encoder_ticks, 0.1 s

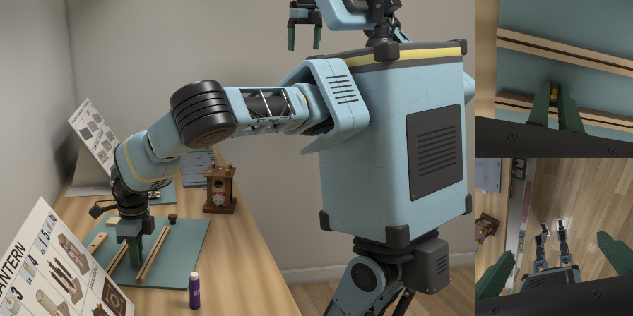R joints 135 23 -80 81 118 -115 67, 417 -113 491, 0 0 -100, 0 -100 0, 110. L joints 65 106 -90 104 91 -52 46, 214 621 24, 0 0 -100, 74 -67 0, 12. Torso joints 499. Base. Camera -634 963 578, 76 -57 -31, -60 -80 1
3580,2308,1133,2969,3396,742,2811,110,2784,3253,1021,3231,3087,1455,2567,12,499,0,0,2048

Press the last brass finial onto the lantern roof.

3580,2308,1133,2969,3396,742,2811,110,2785,3258,1026,3235,3089,1450,2566,0,499,0,0,2048
